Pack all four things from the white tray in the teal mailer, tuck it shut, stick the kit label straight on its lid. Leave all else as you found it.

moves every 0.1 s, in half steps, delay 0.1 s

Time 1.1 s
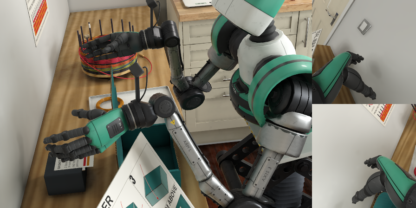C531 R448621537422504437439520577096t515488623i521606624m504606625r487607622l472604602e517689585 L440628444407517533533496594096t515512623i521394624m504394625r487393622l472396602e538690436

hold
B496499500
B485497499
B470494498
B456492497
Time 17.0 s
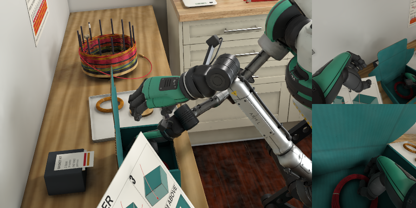C531 R472712516468589467418491557013t517527607i518566608m506544573r490542563l478541557e558686586 L489626457475587543595531493039t515480624i521427625m504427625r488426622l473424609e577655418

R516420502l500499501
R530400504r500499501e486488510
R536392512r500499501e484484512
R536396526l501499501e484484516
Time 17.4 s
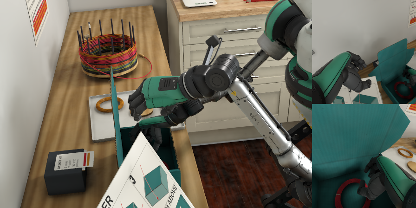C531 R476697517465588467419490557013t517527607i518566608m506543574r490541565l478540559e556685586 L489626457475587543595531493039t515480624i521427625m504427625r488426622l473424609e577655418

R522422554504500500500e492490534
R508458588506500498500e502496560
R494486610508500498500e514500578
R491498618508500498500e522498584
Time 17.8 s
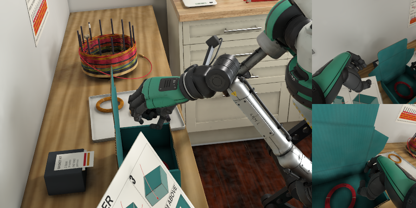C531 R479684529465589469419488557013t517527607i518566608m506543574r490540566l479539560e555683593 L489626457475587543595531493039t515480624i521427625m504427625r488426622l473424609e577655418

R490502618508502498500e528496584
R489502616508502500500e530492582
R490502614508502500500e534490580
R489502616508500498500e536486578
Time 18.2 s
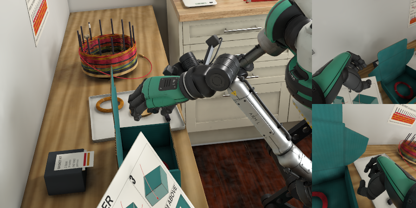C531 R477684553465590474419485557013t517527607i518566608m506543574r490540566l479539560e560682610 L489626457475587543595531493039t515480624i521427625m504427625r488426622l473424609e577655418

R490500616506500498500e538482574
R487502616506502500500e540478572
R482506614508502500500e538476564
R472510612508502500500e532474554
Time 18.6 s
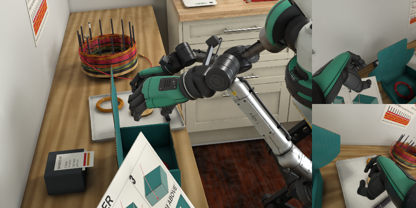C531 R475684576466591479419483557013t517527607i518566608m506543574r490540566l479539560e567679625 L489626457475587543595531493039t515480624i521427625m504427625r488426622l473424609e577655418

R460518606508502498500e520476540
R446524598508502500500e508480526
R434530588508502500500
R424534578508502500500
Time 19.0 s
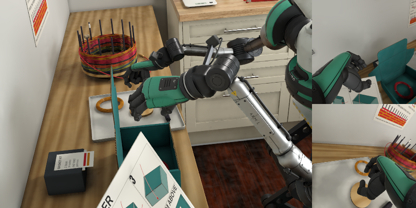C531 R466688597466593484420481556013t517527607i518566608m506543574r490540566l479539560e572674634 L489626457475587543595531493039t515480624i521427625m504427625r488426622l473424609e577655418

R416538568508502500500
R410542560508502500500
R410542558508502502500
R410540556508502502500
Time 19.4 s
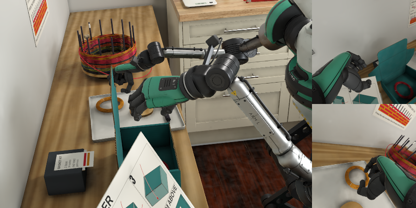C531 R449696611467594489420479556013t517527607i518566608m506544574r490540566l479539560e566673631 L489626457475587543595531493039t515480624i521427625m504427625r488426622l473424609e577655418

R422536548508500502500
R436528536506500502500
R460518520
R482506506502502502500
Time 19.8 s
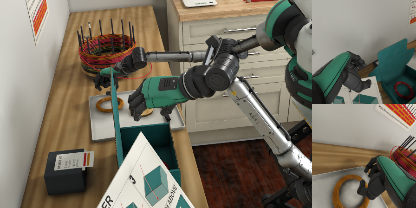C531 R434703621467594492420477556013t517527607i518566608m506544574r490540566l479539560e556670623 L489626457475587543595531493039t515480624i521427625m504427625r488426622l473424609e577655418

hold
R500498498502500500500
hold
hold
